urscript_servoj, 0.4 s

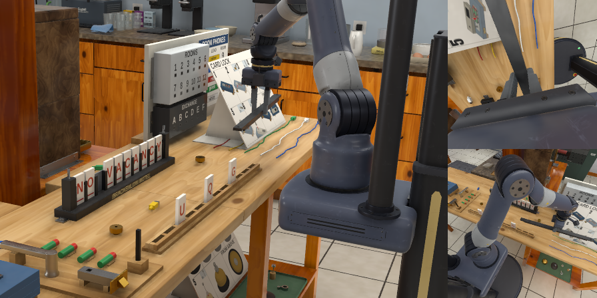R joints 46 36 82 0 61 -141, 388 -339 954, 0 0 -100, -100 -9 0, 24. Torso joints 498. Base. Camera -239 1512 1389, 36 -89 -28, -92 -38 5
servoj([0.8008, 0.6289, 1.4398, -0.0025, 1.0701, -2.4623])
rq_move(200)
set_torso([0.498])
set_base([0.000, 0.000, 0.0000])

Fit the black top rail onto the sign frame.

servoj([0.5998, 0.5277, 1.5973, 0.0034, 1.0171, -2.2665])
rq_move(251)
set_base([0.000, 0.000, 0.0001])
